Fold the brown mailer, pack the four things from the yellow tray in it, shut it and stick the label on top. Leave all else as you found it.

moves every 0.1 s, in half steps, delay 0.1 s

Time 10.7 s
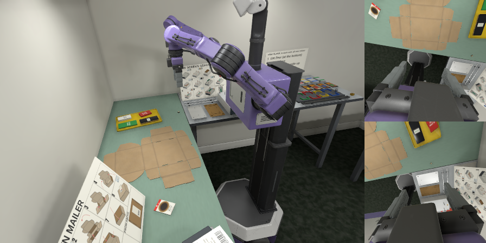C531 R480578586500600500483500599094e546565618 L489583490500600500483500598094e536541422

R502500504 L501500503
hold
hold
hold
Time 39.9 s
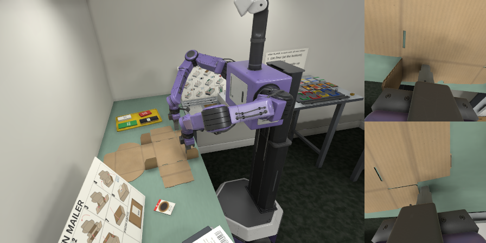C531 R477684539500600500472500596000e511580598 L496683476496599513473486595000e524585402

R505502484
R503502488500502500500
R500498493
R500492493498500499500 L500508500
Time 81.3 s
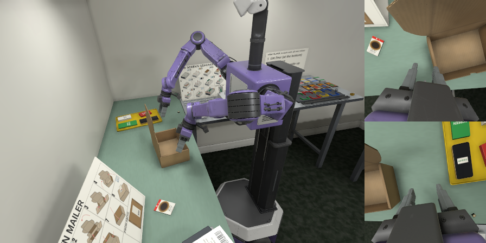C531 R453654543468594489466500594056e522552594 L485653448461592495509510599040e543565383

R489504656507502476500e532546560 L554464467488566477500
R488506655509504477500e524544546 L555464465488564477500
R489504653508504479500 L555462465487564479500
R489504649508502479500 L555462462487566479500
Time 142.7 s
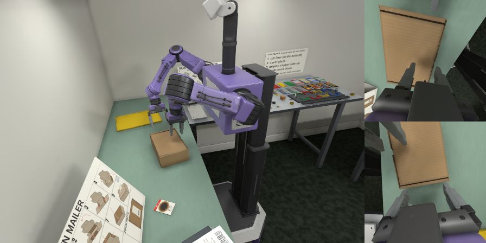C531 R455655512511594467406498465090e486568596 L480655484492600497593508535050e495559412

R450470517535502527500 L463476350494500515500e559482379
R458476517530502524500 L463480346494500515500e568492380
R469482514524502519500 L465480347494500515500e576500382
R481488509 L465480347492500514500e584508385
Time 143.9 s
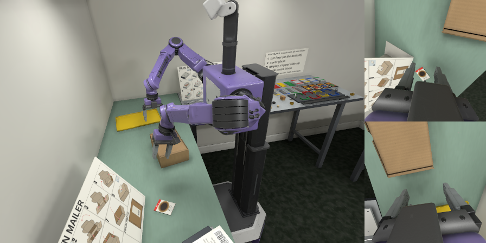C531 R445647515493599490407489465090e485556588 L465644422472595490589530534050e529561366

hold
hold
hold
B497500502
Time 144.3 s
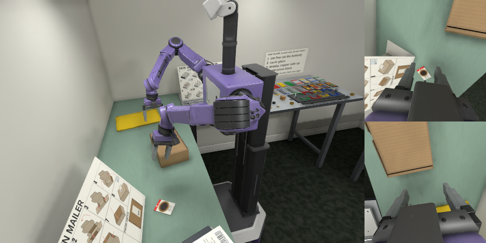C531 R445647515493599490407490465090e485556587 L465644421471595489589531534050e529561366

B488500507
B475500514
B462499520
L512494500 B452499526
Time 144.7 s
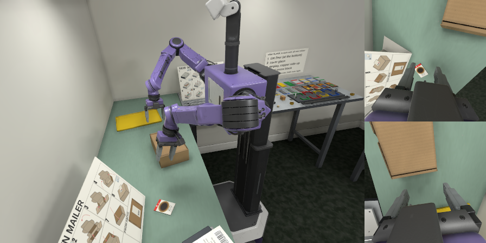C531 R450648514494599490408490462090e487556587 L472645420472595488588530537050e537561366

B444499530
B438498533
B436498536
R500500500 B437498535
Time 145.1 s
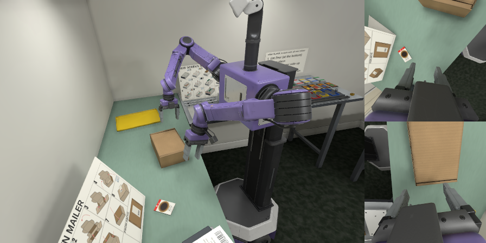C531 R473648510494599489412490454090e501556586 L504644418473595485584531545050e570561371

B440498532
B446499529
B456499523
B467499518
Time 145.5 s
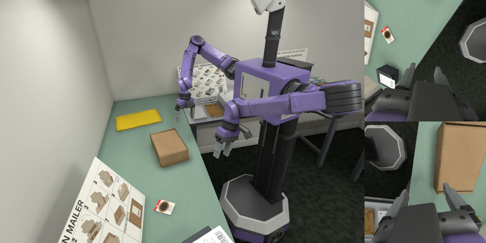C531 R496647508495599489417489446090e517556587 L536644420474595483579531552050e607561379

R496504500 B479500512
L492504498
hold
hold
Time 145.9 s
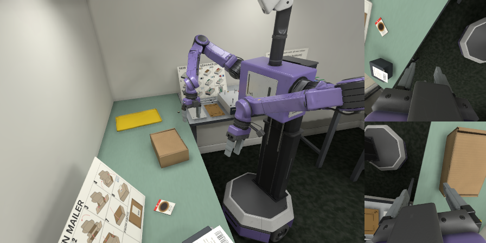C531 R503647508495599488418489443090e523556588 L545644421474595482578531554050e620561383

hold
R502498501
hold
hold
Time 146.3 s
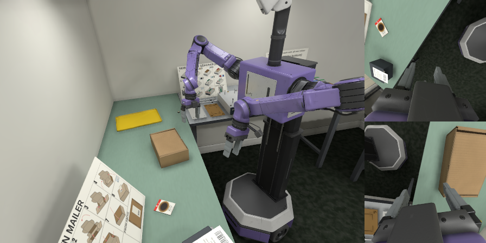C531 R502648508495599488418490443090e523556588 L544644421475595482578531555050e620561383

hold
hold
hold
hold
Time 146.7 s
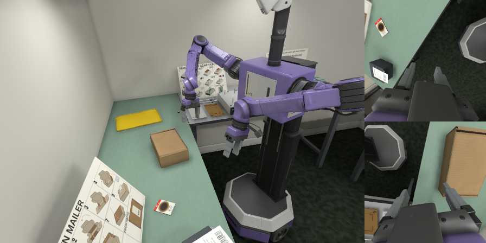C531 R502648508495599488418490443090e523556588 L544644421475595482578531555050e620561383

R480500502500502500500 L495498481497500505500
R455500506500506500500 L484496456494502510500
R418500510500510500500 L471494416489502519500
R390500514500514500500 L463490381481504528500
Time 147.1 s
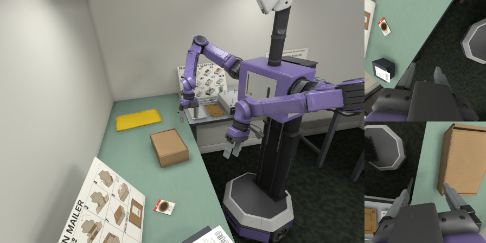C531 R499648508495599488418490444090e522556587 L543644419473594481577533554050e621562383

R369500518500516500500 L469486352477504535500e593564469
R359498519500518500500 L477484338473506542500e615584470
R356498520500518500500 L485482329472506544500e622594479
R354498519499518502500 L486482327471506546500e620596489
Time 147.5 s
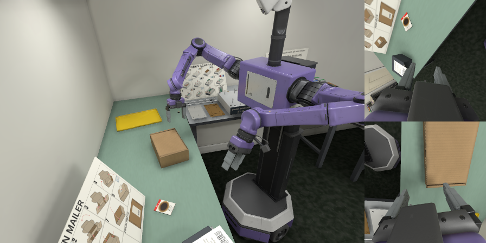C531 R477648511495599489413490452090e519559585 L537642395454584471570555546050e634570378

R354498519499518502500 L487482325469506545500
R359500519501516503500 L486490330470506543500
R379500517501514503500 L496518342475504534500
R407500512499510502500 L508550363483502525500
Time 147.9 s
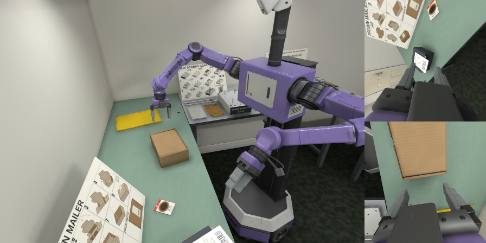C531 R457647514494599489409490460090e514564577 L535639370436567462557574536050e651584377

R443500506499508502500 L516564398490502513500
L519560432
R489498503 L513540461
hold
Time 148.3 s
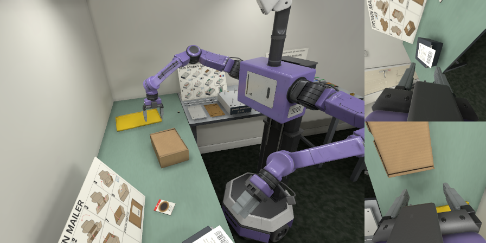C531 R445648515493599490407490464090e512567571 L537648351429558459550582529050e655589378

L503508495
hold
hold
hold
L487514495
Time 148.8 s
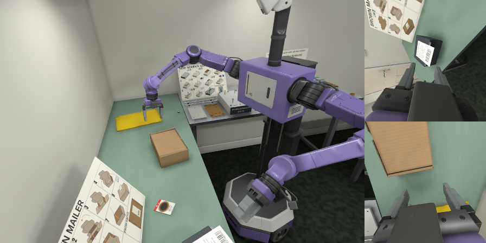C531 R445647516493599490407489465090e511567571 L537650350429557459550582529050e655590378

R500500500 L472528488
L458544480
L450550478
L450548478
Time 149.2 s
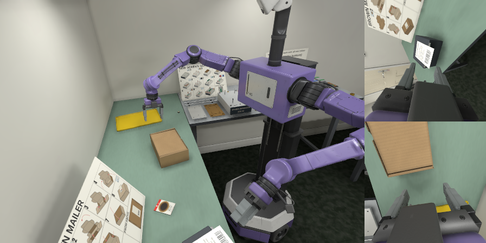C531 R445647516493599490407489465090e511567571 L535653348429557459549582529050e649587376

L456540481
L462534482
L466528482
L475520488
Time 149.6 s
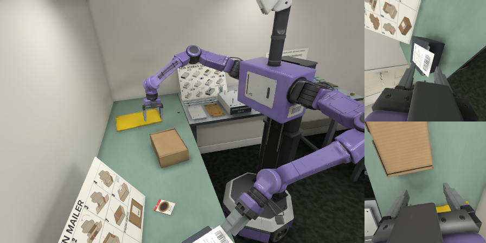C531 R445647515493599490407489465090e511567571 L526661344429557459550582529050e637586375

hold
hold
hold
hold
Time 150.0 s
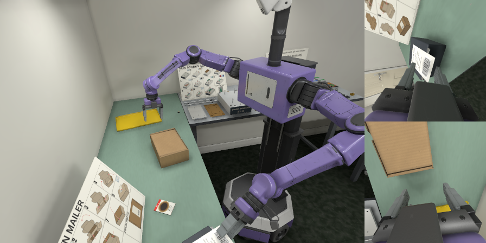C531 R445647515493599490407489465090e511567571 L523663343429557459550582529050e633587375

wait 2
L503498499
hold
L503498499
hold
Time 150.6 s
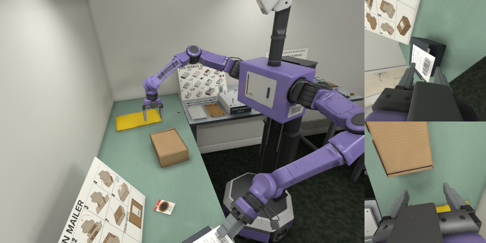C531 R445647515493599490407489465090e511567571 L523663343429557459550582529050e633587375

hold
R500500500500500500460 L500500500500500500460
R500500500500500500460 L500500500500500500460
R500500500500500500460 L500500500500500500460
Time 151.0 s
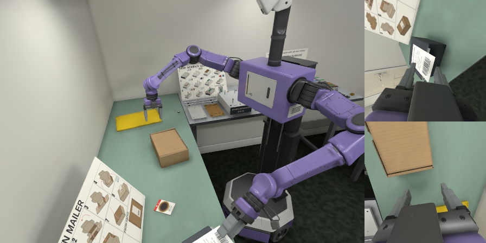C531 R445647515493599490407489465063e511567571 L524663343429557459550582529033e633587375

R500500500500500500460 L500500500500500500482
R500500500500500500460
R500500500500500500488
hold
